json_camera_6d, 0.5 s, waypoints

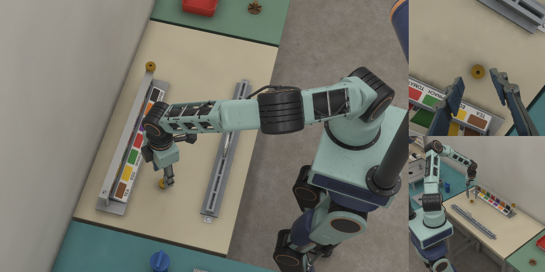R -115 105 1886, -2 52 86, 49 75 -44, 52. Base. Camera 2585, 3 -52 -85
{"arm": {"position": [-0.115, 0.105, 1.886], "rotation": [0.873, -0.409, 0.266, 0.487, 0.753, -0.442], "gripper": 0.052}, "base": [0.000, 0.000, 0.000]}

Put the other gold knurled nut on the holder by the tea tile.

{"arm": {"position": [-0.115, 0.128, 1.920], "rotation": [0.873, -0.410, 0.265, 0.488, 0.753, -0.442], "gripper": 0.045}, "base": [0.000, 0.000, 0.000]}
